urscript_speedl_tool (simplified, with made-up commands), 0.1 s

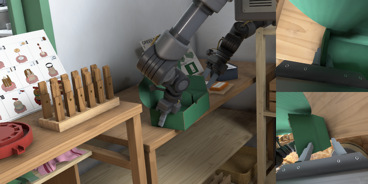R 253 482 1660, -61 78 -16, 52 55 66, 62. L 43 578 1479, -33 90 27, 60 -2 80, 10. Base. Camera 1331, -3 28 96, 100 10 0

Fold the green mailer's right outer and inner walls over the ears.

right: speedl(in_tool([0.006, -0.050, 0.127, -0.16, -0.05, -0.06]), a=5)
right: rq_move(139)
left: speedl(in_tool([0.000, 0.000, 0.000, 0.00, 0.00, 0.00]), a=5)
left: rq_move(255)
set_base([0.000, 0.000, 0.00])
